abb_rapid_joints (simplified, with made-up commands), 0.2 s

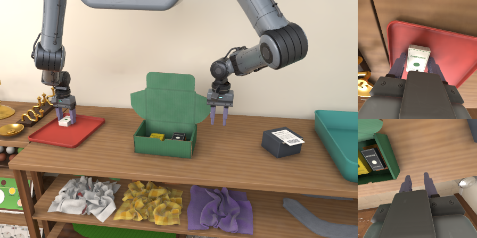R joints -46 32 -5 124 -46 -65 70, 126 -270 1023, 0 0 -100, 2 -100 0, 35. L joints -10 10 28 70 -30 -63 -5, 281 462 882, 0 0 -100, -10 -100 0, 60. Torso joints 756. Base. Camera -966 -308 1544, 89 16 -43, 18 -98 1
T_ROB_R: MoveAbsJ [-45.9,32.4,-4.9,123.9,-46.1,-64.8,70.1], v10, fine, tool0;
T_ROB_R: g_MoveTo 34.6;
T_ROB_L: MoveAbsJ [-10.1,10.2,28.2,70.1,-30.4,-62.6,-5.0], v10, fine, tool0;
T_ROB_L: g_MoveTo 59.9;
Set_torso [755.5];
Set_base [0.0,0.0,0.0];

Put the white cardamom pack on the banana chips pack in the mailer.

T_ROB_L: g_MoveTo 58.4;
Set_base [0.1,-0.1,0.0];
